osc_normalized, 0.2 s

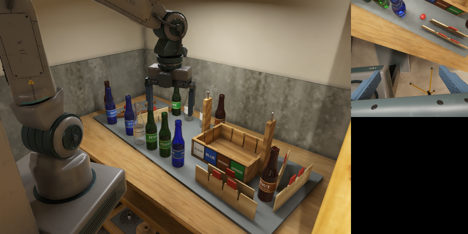R 248 -246 1179, 0 0 -100, -1 -100 0, 110. Base. Camera -377 -465 1477, 85 28 -44, 31 -95 0

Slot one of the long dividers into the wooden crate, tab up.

[0.000, 0.000, 0.000, 0.000, 0.000, 0.000, -1.00, 0.149, -0.008, -0.192]
